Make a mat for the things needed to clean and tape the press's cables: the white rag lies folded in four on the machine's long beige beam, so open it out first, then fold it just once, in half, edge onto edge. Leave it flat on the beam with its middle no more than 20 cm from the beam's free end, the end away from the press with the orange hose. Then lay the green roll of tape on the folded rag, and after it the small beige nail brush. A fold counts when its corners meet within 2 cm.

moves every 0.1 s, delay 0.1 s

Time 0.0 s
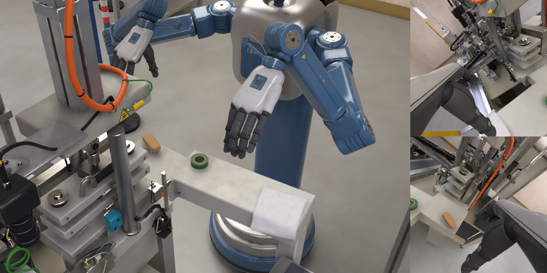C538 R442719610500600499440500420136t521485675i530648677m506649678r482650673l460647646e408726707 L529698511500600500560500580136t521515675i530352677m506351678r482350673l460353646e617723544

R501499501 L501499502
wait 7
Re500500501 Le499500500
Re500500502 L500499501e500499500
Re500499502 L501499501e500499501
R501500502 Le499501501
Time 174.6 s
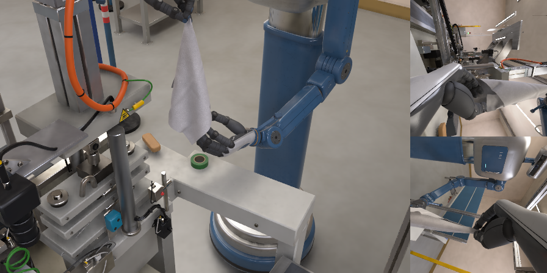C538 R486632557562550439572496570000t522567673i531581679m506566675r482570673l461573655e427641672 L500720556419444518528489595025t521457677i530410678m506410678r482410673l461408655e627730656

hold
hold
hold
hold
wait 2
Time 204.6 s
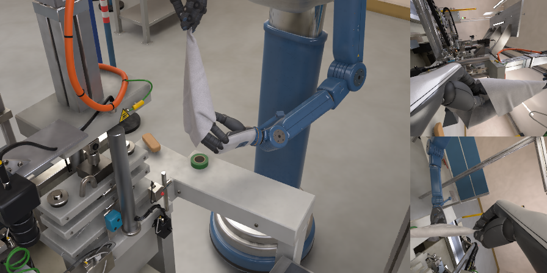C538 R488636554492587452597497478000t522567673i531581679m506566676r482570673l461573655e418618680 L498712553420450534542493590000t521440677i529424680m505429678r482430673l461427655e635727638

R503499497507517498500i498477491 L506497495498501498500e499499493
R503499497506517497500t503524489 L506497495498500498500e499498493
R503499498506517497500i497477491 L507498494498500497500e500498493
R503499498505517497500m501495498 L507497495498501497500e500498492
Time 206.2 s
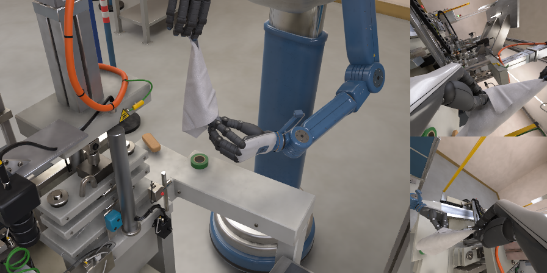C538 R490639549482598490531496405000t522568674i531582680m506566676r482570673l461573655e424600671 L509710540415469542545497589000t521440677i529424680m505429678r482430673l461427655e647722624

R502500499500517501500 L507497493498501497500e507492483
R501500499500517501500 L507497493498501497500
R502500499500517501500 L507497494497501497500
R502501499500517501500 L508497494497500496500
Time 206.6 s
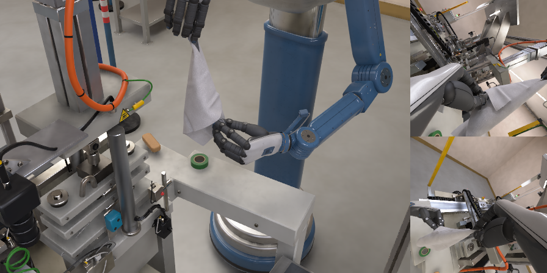C538 R491639548480598495506497400000t522568674i531582680m506566676r482570673l461573655e428597666 L512710537414474544546498589000t521440677i529424680m505429678r482430673l461427655e652719619

R502500499500516501500e514492485 L507497494497500496500
R501500500500516501500 L507497495498501497500
R501499500500517501500 L506497495498501498500
R501500500500517501500 L506497495498500497500
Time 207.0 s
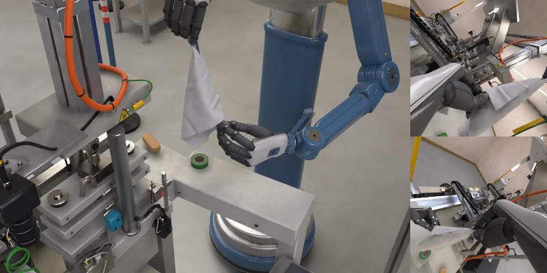C538 R492640547480598500482496402000t522568674i531582680m506566676r482570673l461573655e433594661 L515710534413480546547499588000t521440677i529424680m505429678r482430673l461427655e656716615

R501500500500516501500 L506497495498500497500
R501501500500516501500 L505497496498501497500
R501500500500516501500 L505497496498501498500
R500500500500515501500 L504497497498501498500
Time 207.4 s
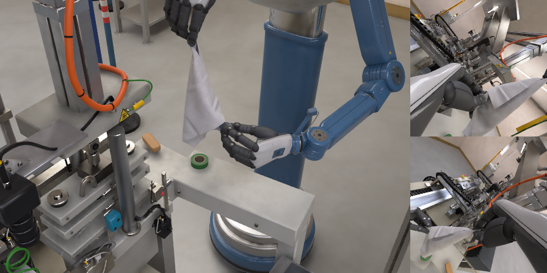C538 R492641546480598505458496409000t522568674i531582680m506566676r482570673l461573655e439593655 L518709531413484547548499588000t521440677i529424680m505429678r482430673l461427655e658714611

R500499501501509501500
hold
L500499503
hold
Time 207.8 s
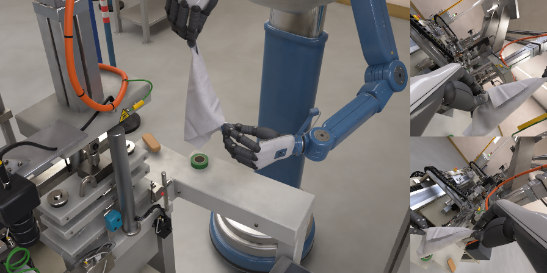C538 R492641545480598508448497414000t523568674i531582680m506566676r482570673l461573655e443592651 L519709530413486548548500588000t521440677i529424680m505429678r482430673l461427655e660713610

hold
hold
R500499503
Re501500499 L499498502
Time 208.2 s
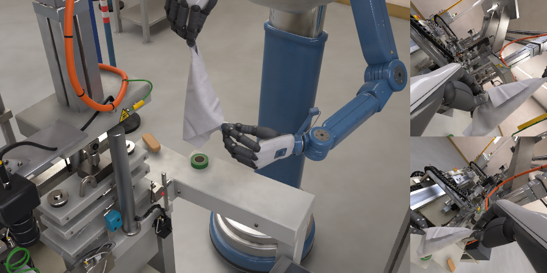C538 R492641546480598508449497414000t523568674i531582680m506566676r482570673l461573655e443592651 L519709530413486548548500588000t521440677i529424680m505429678r482430673l461427655e660713610

hold
hold
hold
hold
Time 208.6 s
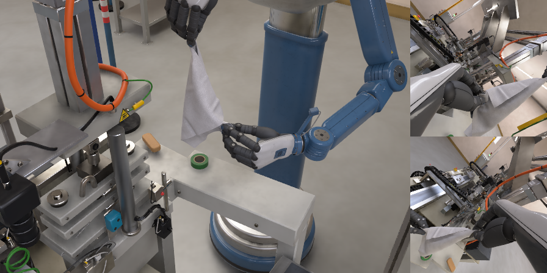C538 R492641546480598508449497414000t523568674i531582680m506566676r482570673l461573655e443591651 L519709530413486548548500588000t521440677i529424680m505429678r482430673l461427655e659712610

hold
hold
hold
hold
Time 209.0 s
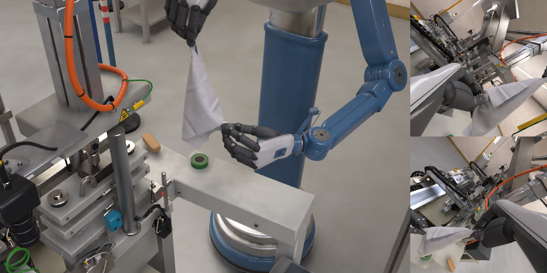C538 R492641546480598508449497414000t523568674i531582680m506566676r482570673l461573655e443591651 L519709530413486548548500588000t521440677i529424680m505429678r482430673l461427655e659712610

hold
hold
hold
hold
Le490505503
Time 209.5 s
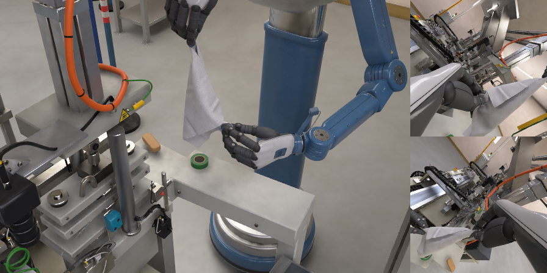C538 R492641546480598508449497414000t523568674i531582680m506566676r482570673l461573655e443591651 L519709530413486548548500588000t521440677i529424680m505429678r482430673l461427655e659712610

Le482511510
Le477514514
L499498503e475514514
Le473514514
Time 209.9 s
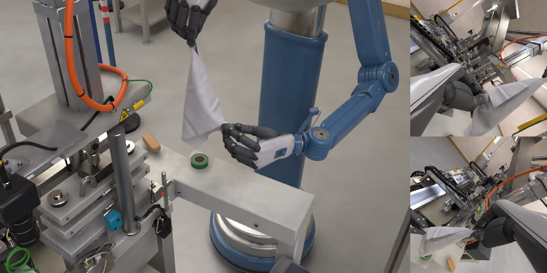C538 R492641546480598508449497414000t523568674i531582680m506566676r482570673l461573655e443591651 L519709530413486548548500588000t521440677i529424680m505429678r482430673l461427655e655716614

Le471513514
L499498502e469512513
Le468511513
Le466510512
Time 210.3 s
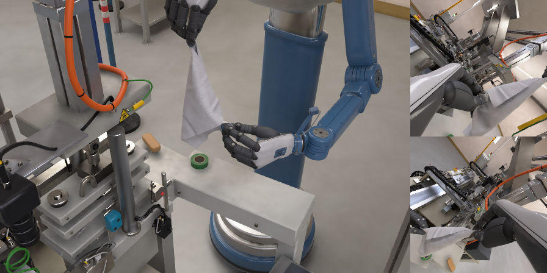C538 R492641546480598508449497414000t523568674i531582680m506566676r482570673l461573655e443591651 L519709530413486547548499588000t521440677i529424680m505429678r482430673l461427655e645722621

Le465508511
L499498502e464507510
Le471504506
hold
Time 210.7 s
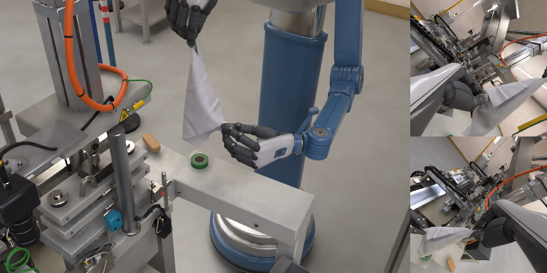C538 R492641546480598508449497414000t523568674i531582680m506566676r482570673l461573655e443591651 L519709530413486547548499588000t521440677i529424680m505429678r482430673l461427655e633726628

hold
hold
hold
hold
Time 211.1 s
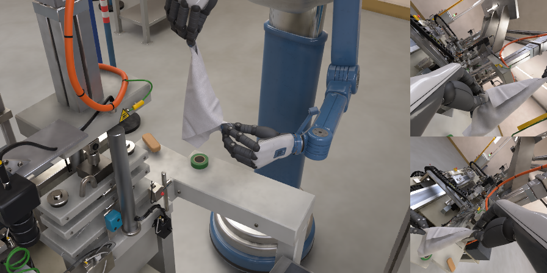C538 R492641546480598508449497414000t523568674i531582680m506566676r482570673l461573655e443591651 L519709530413486547548500588000t521440677i529424680m505429678r482430673l461427655e629726630

R499499503
hold
R496500504498503500500 L508494501497499497500
R494500504497507499500 L520488499494498493500
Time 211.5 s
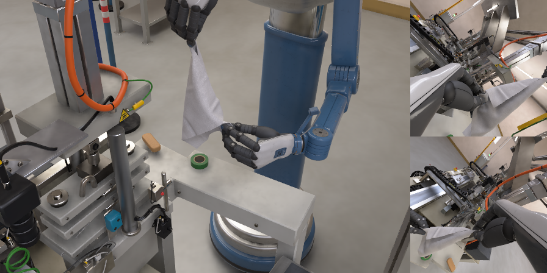C538 R492641546480598508449496414000t523568674i531582680m506566676r482570673l461573655e443591651 L519709530413487547548500588000t521440677i529424680m505429678r482430673l460427655e630726629

R493503504496509499500 L529484497491497490500
R494506503496510500500 L532483497490497488500
R493511501495509500500 L533482495490497488500
R493514499495509500500 L533481493490497487500
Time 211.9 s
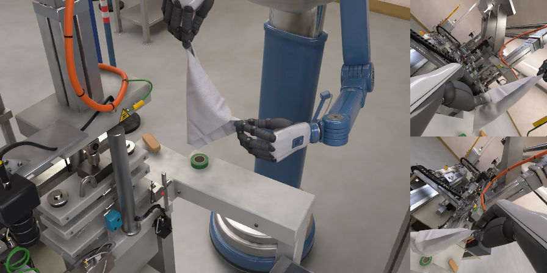C538 R489643546482598504438492422000t523568674i531582680m506566676r482570673l461573655e442593652 L530704528410506544544504590000t521440677i529424680m505429678r482430673l461427655e642724628

R493519497495507500500e502510496 L531480490489497487500
R495521495495505500500 L530480487488497486500
R496523493495503501500 L528480484488497486500
R499526492495501501500 L526480480488496486500
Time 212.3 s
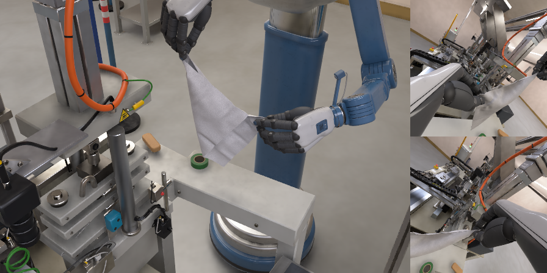C538 R487652543483598499431487429000t523568674i531582680m506566676r482570673l461573655e442597651 L544698522412531536541510591000t521440677i529424680m505429678r482430673l461427655e658718622

R502529490494498500500 L524480476488496486500
R503530488494496500500 L522481472489497486500
R504532487494493500500e500522498 L518482469489497486500
R505532485494491500500e500519499 L515483466489496486500
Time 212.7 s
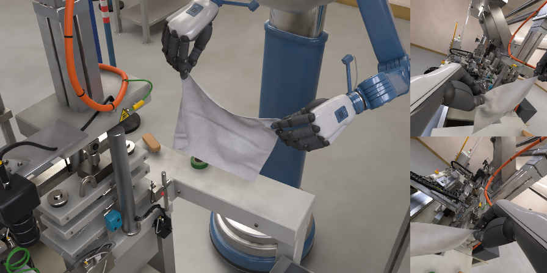C538 R488664537482598492433482428000t522568674i531582680m506566676r482570673l461573655e442605650 L554692510419553525539516591000t522440677i529423680m505429678r482430673l461427655e669709611

R507533485494490499500 L511483464489496487500
R509531484494490499500 L509485464489497488500
R510529484494490499500 L507486464490497489500
R511527484495490499500e506520495 L505487466491496489500
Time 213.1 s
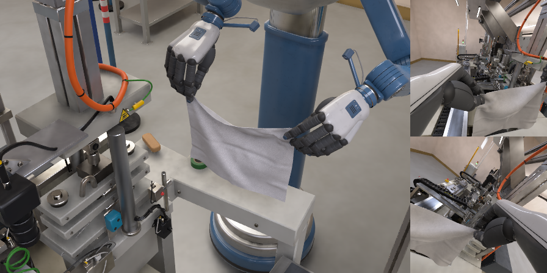C538 R491678529484597483444477421000t522568674i531582680m506566676r482570673l461573655e442614649 L559687493430570513539523589000t522440677i529423680m505430678r482430673l461427655e672700597

R508518490496493499500 L503491478494497493500
L501495493
hold
R500497504
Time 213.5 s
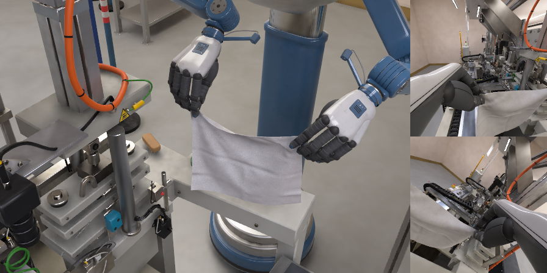C538 R494685524486597478450475417000t522568674i531582680m506566676r482570673l461573655e442619649 L561685484435576506538525589000t522440677i529423680m505430678r482430673l461427655e672693589

L499498504499499500500
hold
L500500501
R499499500
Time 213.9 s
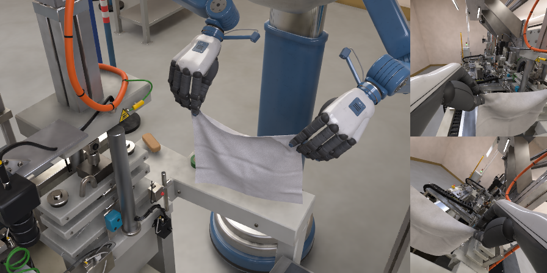C538 R494685525487597478450474417000t522568674i531582680m506566676r482570673l461573655e442619649 L561684485435576505538526589000t522440677i529423680m505430678r482430673l461427655e672693590

L500499501
hold
hold
hold
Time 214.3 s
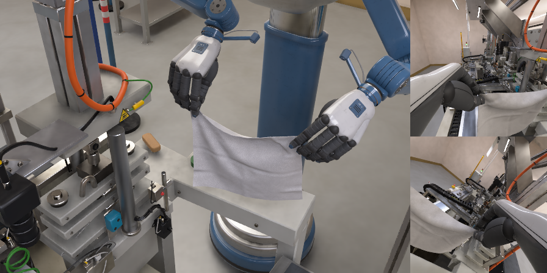C538 R494685524487597478450474417000t522568674i531582680m506566676r482570673l461573655e442619649 L561685484435576505537526589000t522440677i529423680m505430678r482430673l461427655e672693590

hold
hold
hold
hold
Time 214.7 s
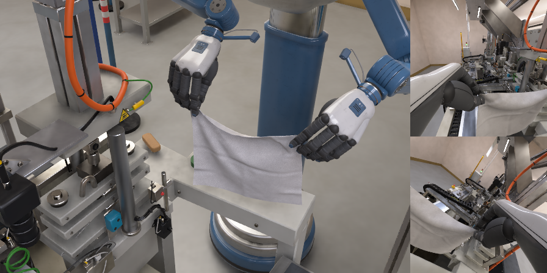C538 R494684524487597478450474417000t522568674i531582680m506566676r482570673l461573655e442619649 L561685485435576505537526589000t522440677i529423680m505430678r482430673l461427655e672693590

hold
R500499502
hold
hold
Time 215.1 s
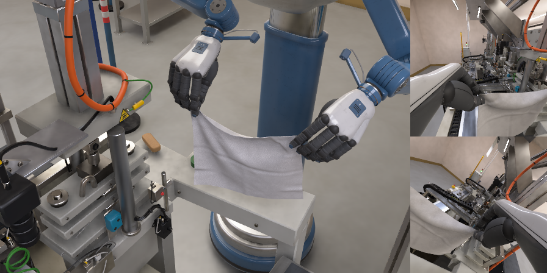C538 R494685524487597478450474417000t522568674i531582680m506566676r482570673l461573655e442619649 L561685484435576505537526589000t522440677i529423680m505430678r482430673l461427655e672693590

hold
hold
hold
hold
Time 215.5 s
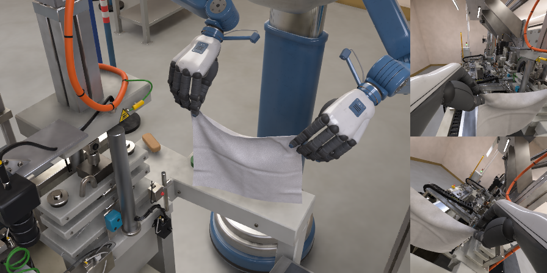C538 R494685524487597478450474417000t522568674i531582680m506566676r482570673l461573655e442619649 L561685484435576505537526589000t522440677i529423680m505430678r482430673l461427655e672693590

hold
hold
hold
hold
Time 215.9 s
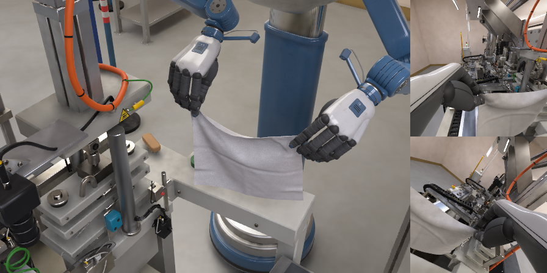C538 R494685524487597478450474417000t522568674i531582680m506566676r482570673l461573655e442619649 L561685484435576505537526589000t522440677i529423680m505430678r482430673l461427655e672693590

hold
hold
hold
hold
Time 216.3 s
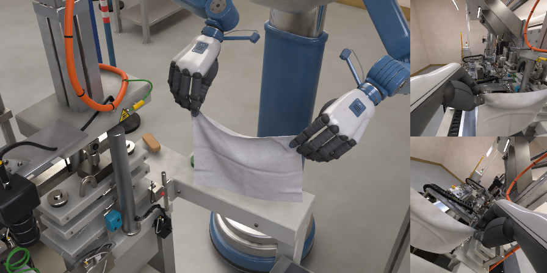C538 R494685524487597478450474417000t522568674i531582680m506566676r482570673l461573655e442619649 L561685484435576505537526589000t522440677i529423680m505430678r482430673l461427655e672693590

hold
hold
hold
hold
hold
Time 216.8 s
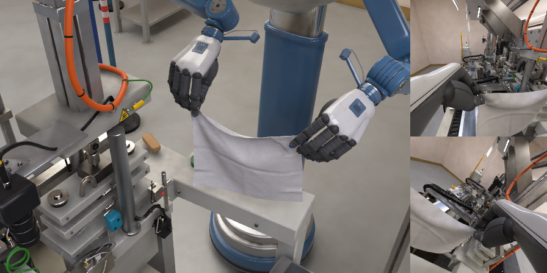C538 R494685524487597478450474417000t522568674i531582680m506566676r482570673l461573655e442619649 L561685484435576505537526589000t522440677i529423680m505430678r482430673l461427655e672693590

hold
hold
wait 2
R496501499500504500500 L492502491
R493505496500509500500 L485507480
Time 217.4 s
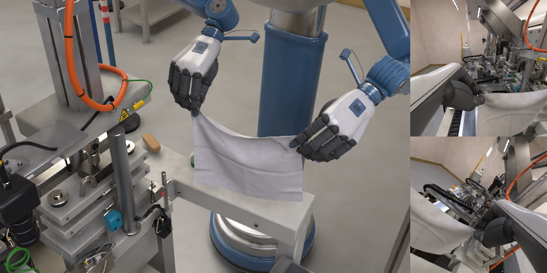C538 R494685524487597478450474417000t522568674i531582680m506566676r482570673l461573655e442619649 L561685484435576505537526589000t522440677i529423680m505430678r482430673l461427655e672693590

R492509494500511500500 L483512475
R492513493500511501500 L485516477
R494517495500509501500 L489520483
R498521498499508500500e517512488 L492524490
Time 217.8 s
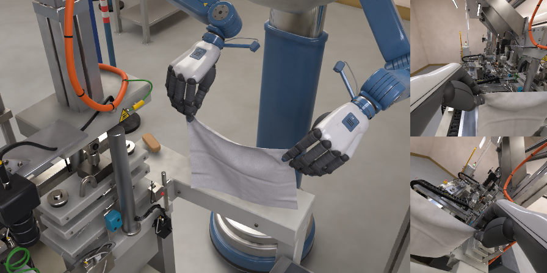C538 R491689521484597480439475425000t522568674i531582680m506566676r482570673l461573655e447622645 L555690475435576506538525589000t522440677i529423680m505430678r482430673l461427655e663693584

R499523501499507501500e516513490 L497527498
R500525503499505501500 L501529505
R502527506499504501500 L505530511498500500500
R503527509498503502500 L507529515498500501500
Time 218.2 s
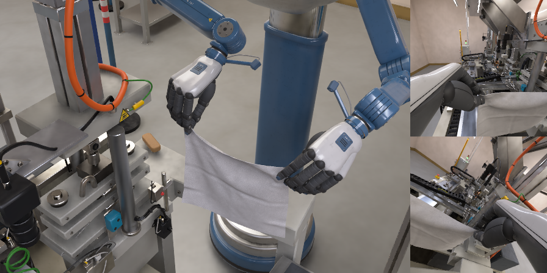C538 R490699520482597482432474431000t522568674i531582680m506566676r482570673l461573655e452628642 L553702472435576506538526589000t522440677i529423680m505430678r482430673l461427655e660696586

R505525512498502502500e509517497 L510527519497499501500
R506523516498501502500e507514498 L513524522497499501500e507515523
R509520520498501502500e505513500 L515519526498500501500e509513524
R512517523498501503500e504514501 L515515529498501501500
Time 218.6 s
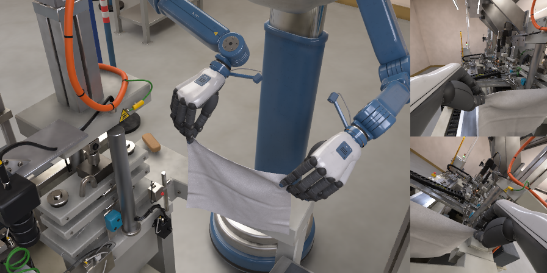C538 R492710524479596480430471434000t522568674i531582680m506566676r482570673l461573655e454634642 L557714478434575502537530588000t522440677i529423680m505430678r482430673l461427655e665702596

R514513525498500502500e503512501 L516511530498500501500
R515513528499500502500e502510501 L516510531498500501500
R515512529498500502500 L516509531498501501500
R515512528498500503500 L515509530498501501500
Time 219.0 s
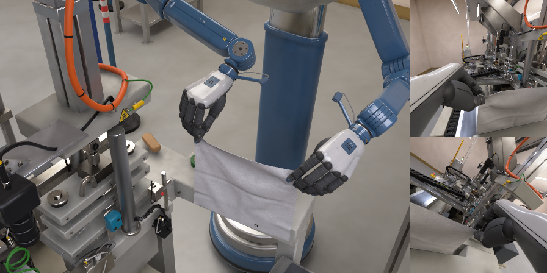C538 R497717533476594477431467436000t522568674i531582680m506566676r482570673l461573655e453639644 L564719490433575499536533587000t522440677i529423680m505430678r482430673l461427655e672706609

R515512527499500503500 L515510528497501502500
R515513527499500502500e506511499 L515512528497501502500
R515513527498500502500e506510499 L515512527498501502500
R514513526498501502500e507512499 L514512527498501501500
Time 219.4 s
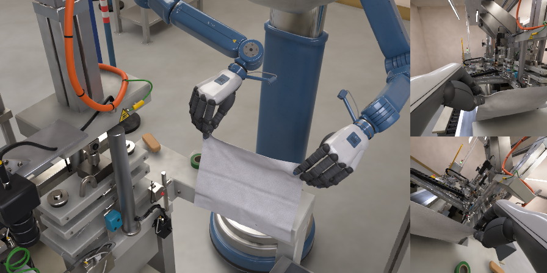C538 R504722544473593474433462437000t522568674i531582680m506566676r482570673l461573655e453644645 L571724501432573496536538585000t522440677i529423680m505430678r482430673l461427655e679709623

R514514526499501502500e508513499 L513512527498501501500
R514514525500500502500 L513513527
R514513524500500502500 L513512525499500500500
R513513524 L513512525499499500500
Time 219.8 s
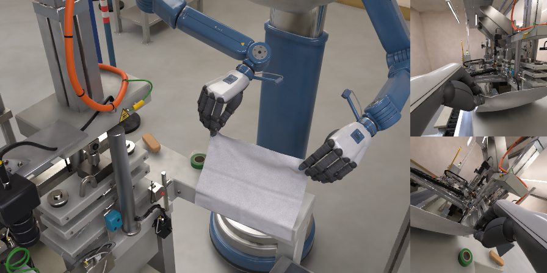C538 R510728554470591471433458438000t522568674i531582680m506566676r482570673l461573655e455649645 L577729511431572494535541584000t522440677i529423680m505430678r482430673l461427655e685710635

R512513523e507512500 L512512525499499500500
R512512522500500500500e507511500 L512512524500499499500
R511511522e507510500 L511511523500499499500
R511511521e507511500 L511510521500499499500
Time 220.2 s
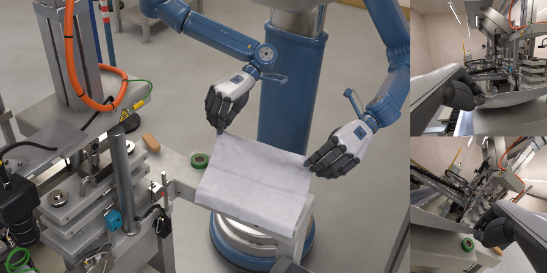C538 R515733563469591471434458438000t522568674i531582680m506566676r482570673l461573655e457654646 L583735521432572491534542584000t522440677i529423680m505430678r482430673l461427655e688710647

R510510520e507511500 L510509521500499499500
R510509518e507511501 L509509519500499499500
R506505512e505506500 L506505512e499500510
hold
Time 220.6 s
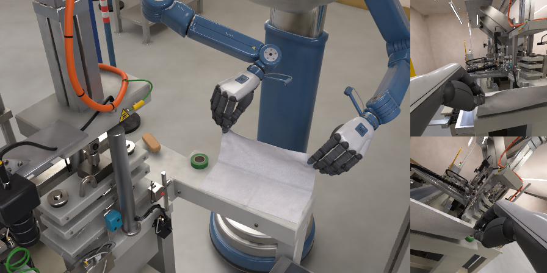C538 R520738571469591471434458438000t522568674i531582680m506566676r482570673l461573655e459658647 L587740529433573489532542585000t522440677i529423680m505430678r482430673l461427655e691709657

L499499502
hold
hold
hold
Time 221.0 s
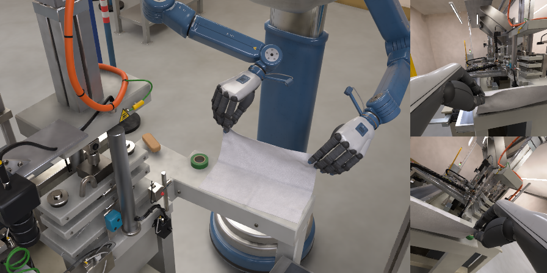C538 R520739572469591471434458438000t522568674i531582680m506566676r482570673l461573655e460659647 L588740530433573489532542585000t522440677i529423680m505430678r482430673l461427655e690709658

R501498503
hold
hold
R500499502
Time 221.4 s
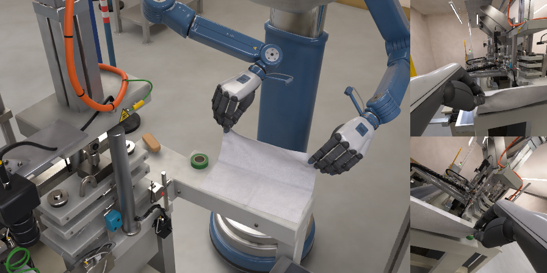C538 R520739572469591471434458438000t522568674i531582680m506566676r482570673l461573655e460659647 L588740530433573489533542585000t522440677i529423680m505430678r482430673l461427655e690709658

hold
R500499502
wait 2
R497497497501500499500 L497497499501499499500
R492494490503499497500 L494495494504497497500
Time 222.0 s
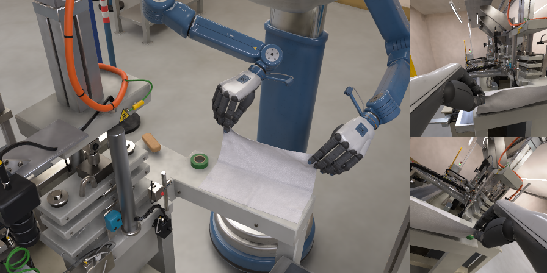C538 R520739572469591471434458438000t522568674i531582680m506566676r482570673l461573655e460659647 L588740530433573489533542585000t522440677i529423680m505430678r482430673l461427655e690709658

R488492484505499495500 L491494489506496494500e489507480
R486492481505499493500 L489494486506495493500
R485495479506499493500e489488502 L488495484506493492500
R486498479506499493500e490488502 L487497483506491491500
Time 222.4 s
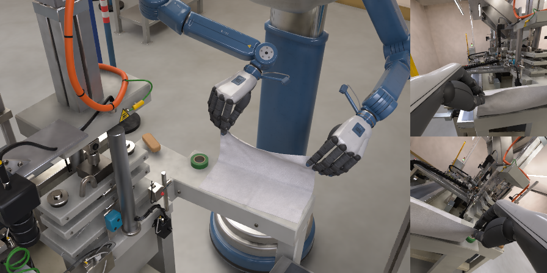C538 R517737566475594477432466435000t522568674i531582680m506566676r482570673l461573655e456656648 L585739525438578492531533589000t522440677i529423680m505430678r482430673l461427655e686712652

R486501478505499493500e493492502 L487499482506489489500
R486505478505499493500e495496502 L487502482505487487500
R486510479505499494500e498499501 L486505482505486486500
R486513479504499494500e501502500 L485508482505486486500
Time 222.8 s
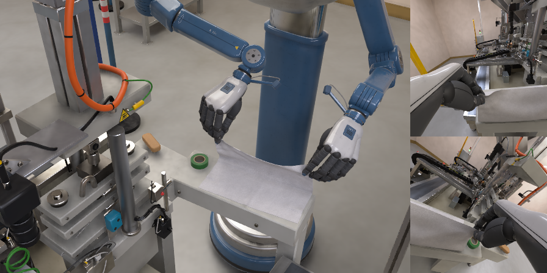C538 R512738556485598486430479431000t522568674i531582680m506566676r482570673l461573655e453652649 L580740517451587491520521596000t522440677i529423680m505430678r482430673l461427655e669720646

R486514479503499495500 L485510481505486486500
R487515480503499496500 L486512482505487487500
R488516481503499496500 L486512483504487487500
R488516482502498496500 L487513485504488486500
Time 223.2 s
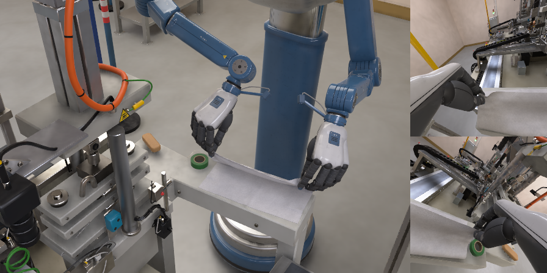C538 R506745547492599493430489429000t522568673i531582680m506566676r482570673l461573655e454653648 L575745508469595491503510599000t522440677i529423680m505430678r482430673l461427655e649725637

R488516483501498497500e508505496 L488513486504488486500
R489517485501499498500e511505495 L489513487504489487500
R491516487500499499500e512507495 L490514489503490488500
R493516489500499499500 L492515491502492490500e477494476
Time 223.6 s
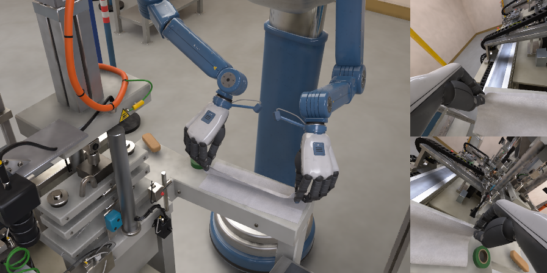C538 R502752539497600497431496427000t522568673i531582680m506566676r482570673l461573655e457655647 L572752502488599494486504599000t522440677i529423680m505430678r482430673l461427655e632726628

R494515491 L494516493502494492500e487494479
R495513493 L497514494501495494500e495493480
R497508497 L498510498e498494485
Le499497491
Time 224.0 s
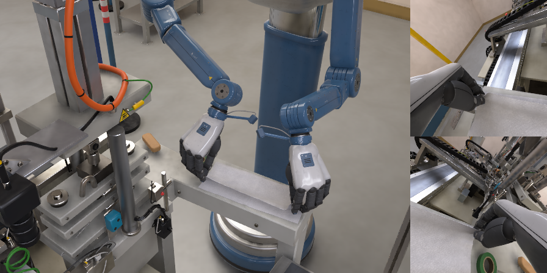C538 R499759534498600498432497427000t522568673i531582680m506566676r482570673l461573655e460658646 L569759498500600497477503597000t522440677i529423680m505430678r482430673l461427655e627723620

hold
hold
R499499503
hold
